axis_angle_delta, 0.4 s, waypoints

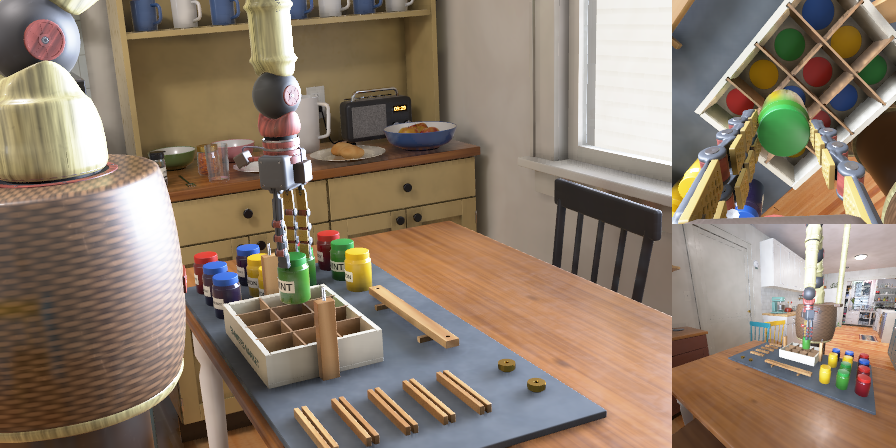R 390 157 180, 1 0 -100, -56 -83 -1, 49. Camera 224 -1235 608, 17 95 -26, 98 -20 -7

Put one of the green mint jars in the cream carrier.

position: -4.8 -14.1 -0.7; rotation: -0.97 0.25 0.00 0.6; gripper: 4.5
